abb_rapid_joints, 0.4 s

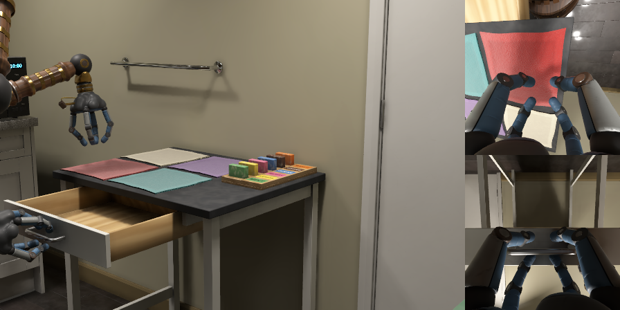R joints -54 -42 -23 74 -102 -76 97, 146 -236 737, 94 0 -34, 24 71 67, 50, tips 0 -35 179, 35 0 179, 0 35 179, -35 0 179. L joints -4 10 -6 98 13 -105 -31, 599 100 919, 0 -21 -98, -71 69 -15, 49, tips 0 35 179, 34 0 178, 0 -34 178, -34 0 178. Torso joints 565. Base. Camera -784 -1778 1327, 74 64 -20, 65 -76 0
T_ROB_R: MoveAbsJ [-53.5,-42.3,-22.8,73.7,-102.4,-75.5,97.1], vmax, fine, tool0;
T_ROB_R: g_MoveTo 50.3;
T_ROB_R: Set_thumb [0.0,-35.1,178.7];
T_ROB_R: Set_index [35.1,-0.4,178.8];
T_ROB_R: Set_middle [0.0,34.8,178.6];
T_ROB_R: Set_ring [-35.1,-0.1,178.7];
T_ROB_L: MoveAbsJ [-3.8,9.9,-6.0,97.9,13.3,-105.3,-31.4], vmax, fine, tool0;
T_ROB_L: g_MoveTo 49.2;
T_ROB_L: Set_thumb [0.0,34.6,179.0];
T_ROB_L: Set_index [34.1,0.0,178.3];
T_ROB_L: Set_middle [0.0,-34.1,178.3];
T_ROB_L: Set_ring [-34.1,0.0,178.3];
Set_torso [565.1];
Set_base [0.0,0.0,0.0];

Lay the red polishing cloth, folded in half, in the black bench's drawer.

T_ROB_R: MoveAbsJ [-52.3,-43.8,-25.6,74.4,-103.1,-77.8,96.9], vmax, fine, tool0;
T_ROB_R: g_MoveTo 50.4;
T_ROB_R: Set_index [35.0,-0.4,178.9];
T_ROB_R: Set_middle [0.1,34.7,178.6];
T_ROB_R: Set_ring [-34.9,-0.3,178.7];
T_ROB_L: MoveAbsJ [-3.8,10.0,-6.0,97.7,13.2,-105.1,-31.5], vmax, fine, tool0;
T_ROB_L: g_MoveTo 49.7;
T_ROB_L: Set_thumb [0.0,35.1,178.4];
T_ROB_L: Set_index [34.9,0.0,178.3];
T_ROB_L: Set_middle [0.0,-35.0,178.3];
T_ROB_L: Set_ring [-34.9,0.0,178.3];
Set_base [0.1,-0.2,0.0];
